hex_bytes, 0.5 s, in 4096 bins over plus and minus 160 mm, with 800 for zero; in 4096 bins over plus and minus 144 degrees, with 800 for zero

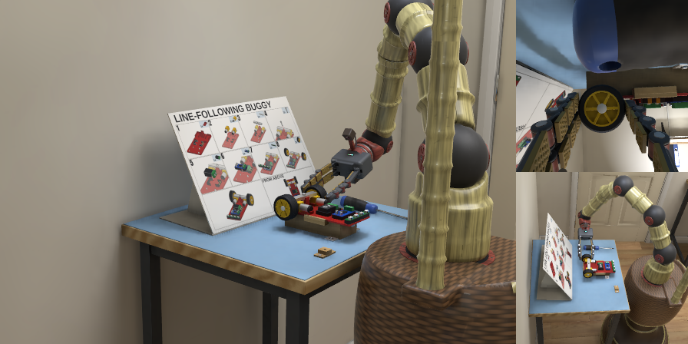R 154 473 1709, -61 34 -72, 76 -1 -65, 58. Camera 534, 0 24 97, 100 -1 0

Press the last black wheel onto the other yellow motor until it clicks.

8008037E3800800800767
